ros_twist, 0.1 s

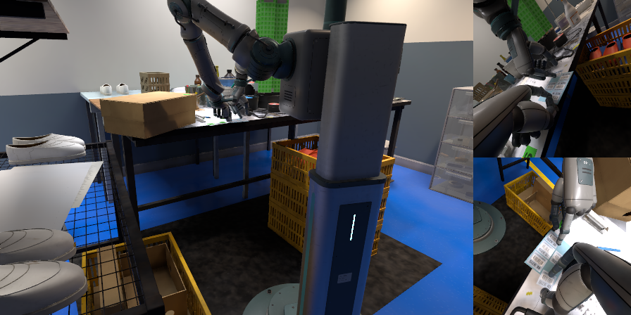R 579 122 823, 12 -47 -88, -18 86 -48, 8, tips 15 28 122, 15 65 123, 7 36 87, -9 31 78, -18 32 70. L 488 234 795, 13 -6 -99, -89 43 -14, 0, tips 33 -78 94, 29 -111 115, 5 -29 74, -8 -26 69, -19 -28 65. Camera -800 504 1083, 92 -23 -32, -24 -97 1

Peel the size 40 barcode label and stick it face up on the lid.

right_twist: {linear: {x: 0.003, y: -0.011, z: -0.003}, angular: {x: 0.00, y: 0.00, z: 0.00}}
right_gripper: {position: 0.008}
right_thumb: {thumb_x: 0.000, thumb_y: 0.000, thumb_z: 0.000}
right_index: {index_x: 0.000, index_y: 0.000, index_z: 0.000}
right_middle: {middle_x: 0.000, middle_y: 0.000, middle_z: 0.000}
right_ring: {ring_x: 0.000, ring_y: 0.000, ring_z: 0.000}
right_little: {little_x: 0.000, little_y: 0.000, little_z: 0.000}
left_twist: {linear: {x: 0.000, y: 0.000, z: 0.000}, angular: {x: 0.00, y: 0.00, z: 0.00}}
left_gripper: {position: 0.000}
left_thumb: {thumb_x: 0.000, thumb_y: 0.000, thumb_z: 0.000}
left_index: {index_x: 0.000, index_y: 0.000, index_z: 0.000}
left_middle: {middle_x: 0.000, middle_y: 0.000, middle_z: 0.000}
left_ring: {ring_x: 0.000, ring_y: 0.000, ring_z: 0.000}
left_little: {little_x: 0.000, little_y: 0.000, little_z: 0.000}
